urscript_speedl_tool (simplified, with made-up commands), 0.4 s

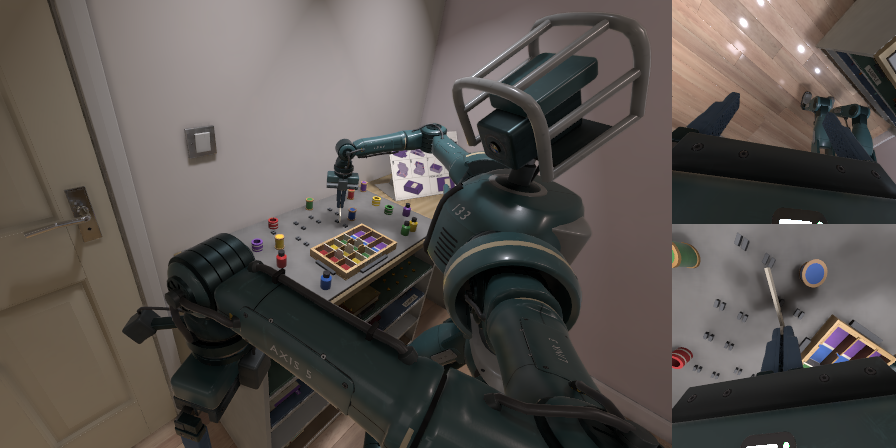R 58 545 1065, 0 100 2, 100 0 0, 2. L -95 405 228, 0 100 0, 28 0 96, 110. Base. Camera 650, 4 51 86, 100 -8 0

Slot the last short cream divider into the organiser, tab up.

right: speedl(in_tool([-0.109, 0.093, -0.001, 0.03, 0.01, -0.71]), a=5)
right: rq_move(255)
left: speedl(in_tool([0.000, 0.000, 0.000, 0.00, 0.00, 0.00]), a=5)
left: rq_move(0)
set_base([0.000, 0.000, 0.000])
